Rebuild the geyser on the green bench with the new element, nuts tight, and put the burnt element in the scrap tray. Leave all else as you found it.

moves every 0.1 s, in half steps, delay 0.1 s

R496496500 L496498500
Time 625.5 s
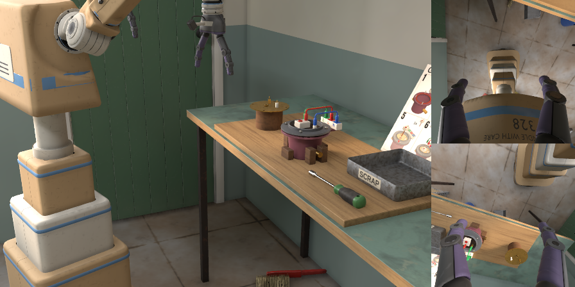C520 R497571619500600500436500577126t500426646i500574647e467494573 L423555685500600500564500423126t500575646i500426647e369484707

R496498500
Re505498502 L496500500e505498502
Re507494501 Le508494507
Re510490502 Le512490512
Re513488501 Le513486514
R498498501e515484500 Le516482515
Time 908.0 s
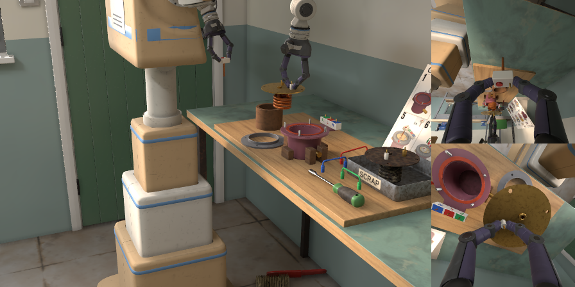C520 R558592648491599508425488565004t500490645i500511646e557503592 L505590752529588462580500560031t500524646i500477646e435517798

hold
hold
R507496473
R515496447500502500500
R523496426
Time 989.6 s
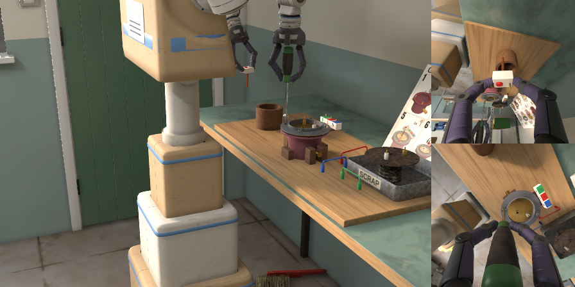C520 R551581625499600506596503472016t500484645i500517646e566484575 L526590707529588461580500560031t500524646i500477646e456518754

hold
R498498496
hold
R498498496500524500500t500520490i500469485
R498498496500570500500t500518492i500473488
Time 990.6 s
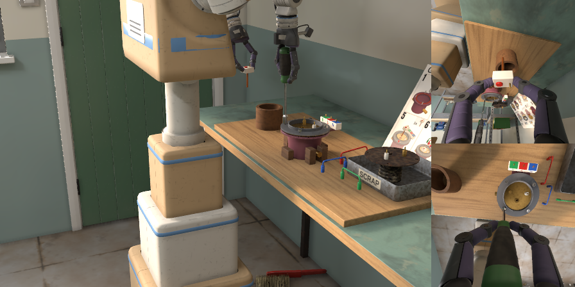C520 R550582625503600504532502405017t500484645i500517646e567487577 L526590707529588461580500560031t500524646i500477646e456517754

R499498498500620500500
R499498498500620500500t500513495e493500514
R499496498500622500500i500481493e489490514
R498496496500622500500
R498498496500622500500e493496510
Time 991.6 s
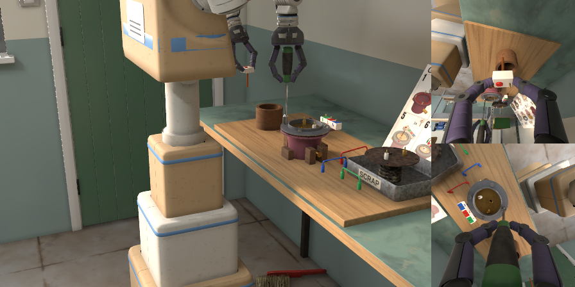C520 R551582624501600495402502522017t500484646i500517646e565488581 L526590707529588461580500560031t500524646i500477646e456518754

R500498496500620500500e503502497
R500498496500618500500
R498496496500620500500e507512492
R498496496500620500500e508510490
R498498496500620500500e504500489
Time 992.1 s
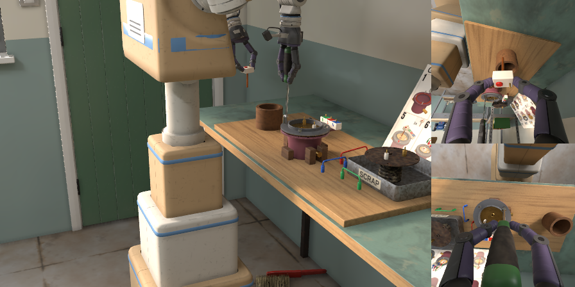C520 R551582624496600497471502596017t500484646i500517646e567490579 L526590707529588461580500560031t500524646i500477646e456518754

R498498495500620500500t500507498i500490497
R498498495500620500500t500499500i500499500
R498498496502568499500t500498500i500502500
R497498497504478498500t500496500i500504500e498494501
R497498499503408497500t500490500i500510500
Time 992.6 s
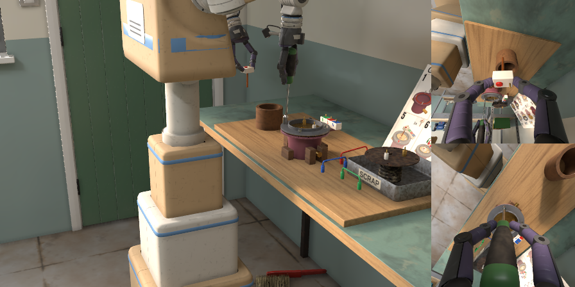C520 R551582624495600501550502587021t500481646i500519647e569493576 L526590707529588461580500560031t500524646i500477646e456518754

R497498499505378496500
R498498496503376497500i500506500e490480507
R498498496503378497500
R498498496503378497500
R498498496503376497500e483478512
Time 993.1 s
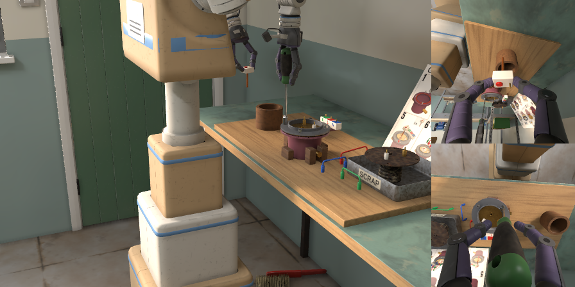C520 R550582624498600500451499587039t500471646i500528647e567488578 L526590707529588461580500560031t500524646i500477646e456517754

R498498496501376497500
R499498498501376497500
R499498498500378500500
R498498496500376500500
R498498496502376499500e485480507
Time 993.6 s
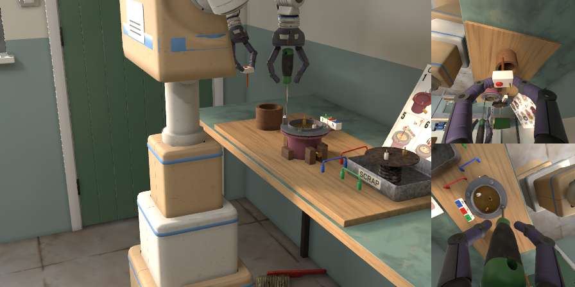C520 R550582625499600500400499497039t500471646i500528647e564483579 L526590707529588461580500560031t500524646i500477646e456518754

R498496496502374499500
R498496496500374500500
R498498496500376500500
R499498498502376499500e484484509
R498498496502376499500
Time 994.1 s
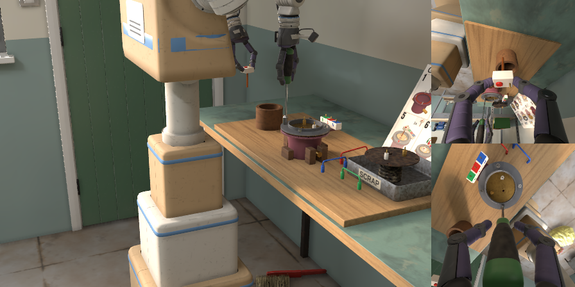C520 R551582624499600500457500410039t500471646i500528647e561479581 L526590707529588461580500560031t500524646i500477646e456518754

R498496496500378500500
R498498496500378500500
R498498496500376500500e482482508
R498498496503378501500
R499496498502376499500t500506500i500495500
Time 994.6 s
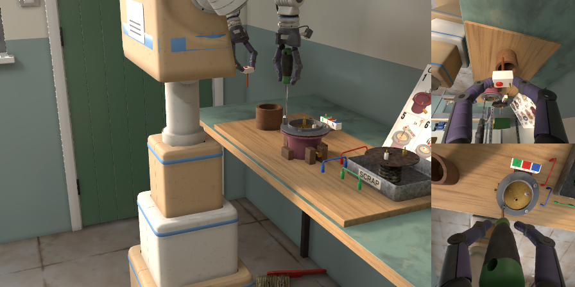C520 R550582624500600500560500420039t500471646i500528647e557474583 L526590707529588461580500560031t500524646i500477646e456518754

R499498498500378500500e495496504
R498498496500402500500t500506500i500495500
R498498496500446500500t500506500i500495500
Rt500506500i500495500
Rt500506500i500495500
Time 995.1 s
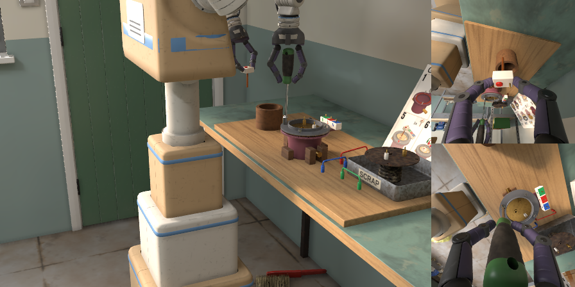C520 R550582624500600500599500485026t500479647i500522647e554472583 L526590707529588461580500560031t500524646i500477646e456518754

Rt500503498i500495498
Rt500508496i500487495
Rt500512495i500480492
R500498496t500513495
Rt500513495i500481493
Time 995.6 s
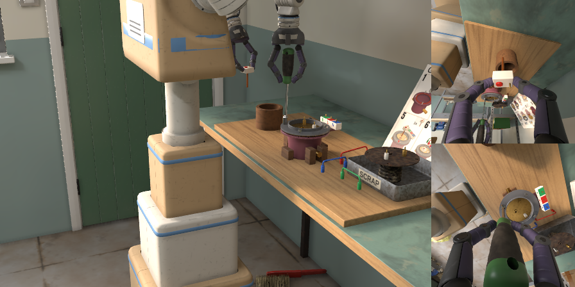C520 R550582624500600500599500485022t500481646i500520646e554472583 L526590707529588461580500560031t500524646i500477646e456518754

hold
hold
R498498496500548500500
R498498496500596500500
R498498496500620500500
R498498496500620500500
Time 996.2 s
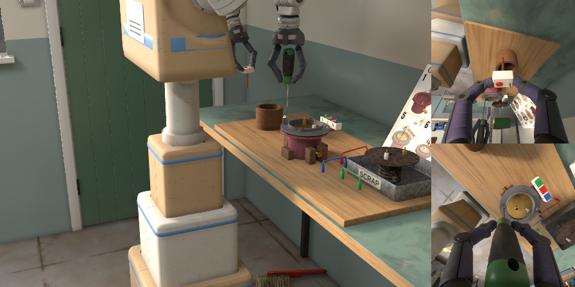C520 R551582624500600500589500454022t500481646i500520646e556474582 L526590707529588461580500560031t500524646i500477646e456518754

R497498499500622500500
R497496499500620500500e514516496
R497498497500622500500
R498498496500620500500
R498498496500622500500e512516497
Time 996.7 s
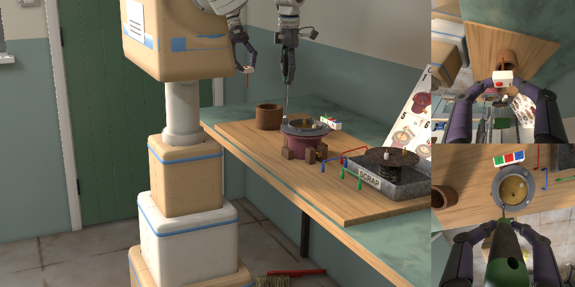C520 R550582624499600500504500400022t500482646i500520646e560478581 L526590707529588461580500560031t500524646i500477646e456517754

R498498496500622500500
R497498497500620500500
R499498498500620500500
R499498498500622500500
R498496496500620500500e505514502
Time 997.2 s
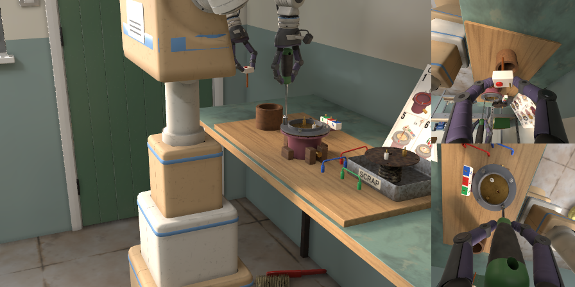C520 R550582624500600501414500450022t500482646i500520646e564483579 L526590707529588461580500560031t500524646i500477646e456517754

R498496496500620500500
R499498498500622500500
R499498498500622500500
R500498496500620500500e506516499
R498498496501620502500
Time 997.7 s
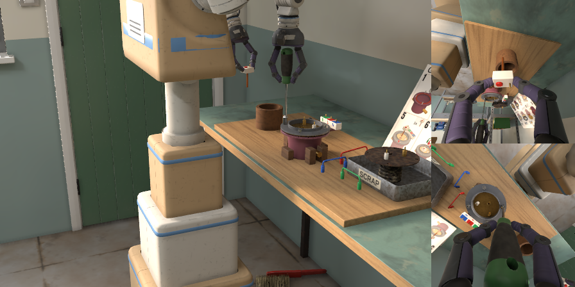C520 R551582625500600500414500552022t500481646i500520646e566487579 L526590707529588461580500560031t500524646i500477646e456517754

R498496496500622500500
R498496496500622500500
R498498496500622500500t500510497i500485495e503506501
R498498496500620500500t500503499i500495499
R498498496500606500500t500499500i500501500
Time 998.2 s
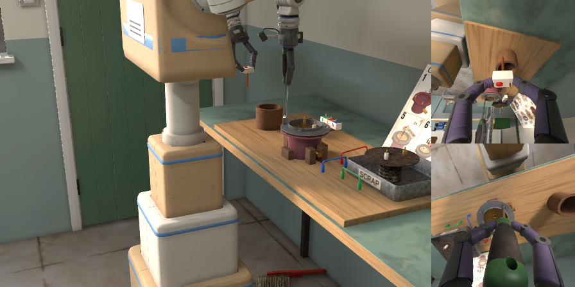C520 R551582624500600500504500600022t500481646i500520646e568491578 L526590707529588461580500560031t500524646i500477646e456518754

R498498496501526502500t500497500i500503500e500502500
R498498496500436500500t500495500i500505500
R498496496500386500500t500491500i500508500
R497498497500376500500t500493500i500505500
R499496498500378500500t500496500e491480504
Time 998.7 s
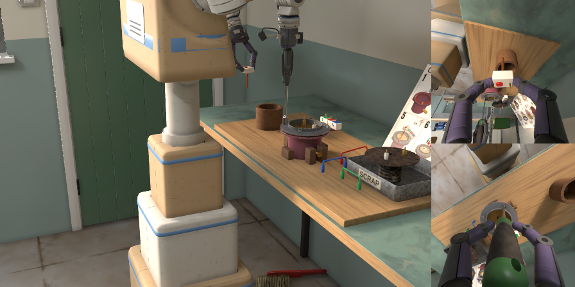C520 R551582624500600500504500600033t500475646i500525646e568490578 L526590707529588461580500560031t500524646i500477646e456518754

R498498496500374500500
R498496496500374500500
R497498497501374502500e490482502
R499498498502376499500
R499498498502378499500
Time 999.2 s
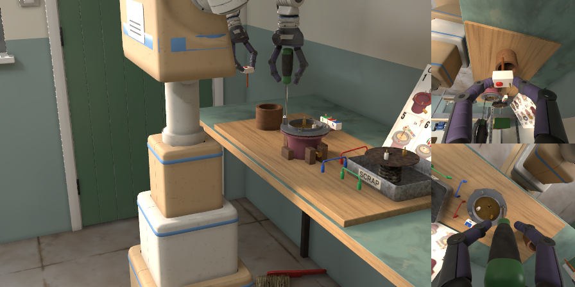C520 R551582624500600500413500549040t500471646i500528646e565485579 L526590707529588461580500560031t500524646i500477646e456518754

R498496496500378500500
R498496496500374500500e487480506
R498498496500378500500
R498498496500378500500
R498498496502378499500
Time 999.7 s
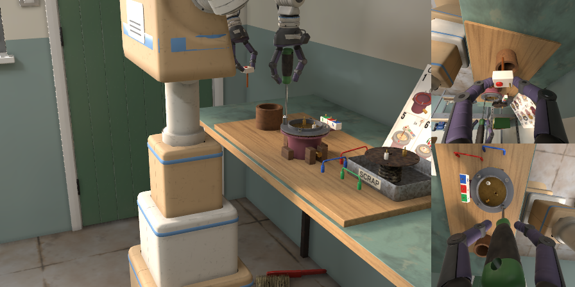C520 R551582624500600500416500445040t500471646i500528646e562481580 L526590707529588461580500560031t500524646i500477646e456518754

R498498496502374499500e485480507
R498498496500376500500
R499496498500374500500
R499496498502374499500
R498498496502376499500t500505500i500495500e482484508
